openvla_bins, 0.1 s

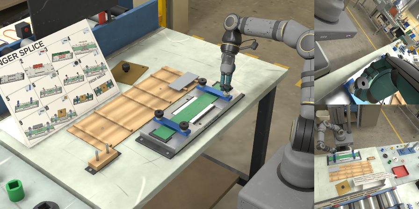R 245 -65 1582, 3 81 58, -40 54 -74, 22, tips 13 21 104, 20 56 105, 5 56 105. Base. Camera 953, -2 -81 -58

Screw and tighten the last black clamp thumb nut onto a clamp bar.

128 129 129 128 128 128 25 128 128 128 128 128 128 128 128 128 128 128 128
